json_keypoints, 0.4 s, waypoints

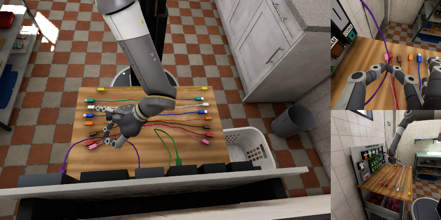R 602 -219 882, 10 -68 -73, -99 -13 -2, 0, tips 0 -12 176, 30 113 166, 0 7 178, -30 113 166. Camera 863 -119 1565, -45 17 -88, 16 98 11
{"arm": {"points": [589.9, -137.6, 969.5, 612.2, -217.8, 882.5, 592.4, -220.4, 882.1], "thumb": [0.0, -12.5, 176.1], "index": [30.3, 112.9, 166.1], "middle": [0.0, 7.1, 178.4], "ring": [-30.3, 113.1, 165.8]}}

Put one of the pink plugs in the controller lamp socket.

{"arm": {"points": [593.4, -146.6, 957.2, 613.0, -227.6, 870.3, 593.1, -229.5, 869.9], "thumb": [0.0, 4.1, 167.6], "index": [30.3, 106.4, 169.8], "middle": [0.0, -18.6, 163.8], "ring": [-30.3, 107.2, 169.6]}}
